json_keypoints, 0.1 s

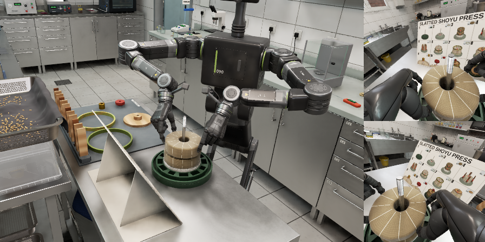R 485 -87 141, 5 41 -91, 99 -14 -1, 38, tips 10 13 124, 12 86 125, 6 45 62, -10 43 56, -22 42 51. L 479 45 139, 9 -40 -91, -97 -23 0, 37, tips 9 -13 124, 12 -85 125, 6 -46 62, -10 -42 56, -22 -42 51. Base. Camera 1427 405 741, -81 -38 -45, -45 89 5
{"right": {"points": [478.7, -136.7, 249.6, 456.2, -83.0, 140.7, 513.6, -91.0, 140.4], "thumb": [9.6, 12.5, 124.2], "index": [12.4, 85.9, 124.8], "middle": [6.3, 45.2, 62.5], "ring": [-10.5, 43.4, 55.5], "little": [-22.1, 42.3, 50.9]}, "left": {"points": [467.3, 92.5, 248.9, 450.7, 38.1, 139.4, 506.6, 51.2, 139.4], "thumb": [9.4, -13.0, 123.8], "index": [12.4, -85.4, 125.1], "middle": [6.2, -45.6, 62.4], "ring": [-10.1, -42.3, 56.2], "little": [-21.9, -41.9, 50.8]}, "base": [0.0, 0.0, 0.000]}

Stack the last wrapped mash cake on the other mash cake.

{"right": {"points": [477.5, -131.5, 251.0, 462.1, -78.0, 142.6, 504.9, -83.3, 142.4], "thumb": [15.5, 21.5, 124.0], "index": [16.0, 72.9, 124.7], "middle": [6.3, 44.4, 63.2], "ring": [-10.7, 43.7, 55.3], "little": [-21.7, 42.2, 50.9]}, "left": {"points": [466.3, 87.8, 251.4, 456.8, 34.2, 142.4, 498.3, 43.3, 142.6], "thumb": [15.2, -21.9, 123.4], "index": [16.0, -71.3, 124.3], "middle": [6.2, -45.6, 62.3], "ring": [-10.6, -41.8, 56.8], "little": [-21.5, -41.9, 50.6]}}
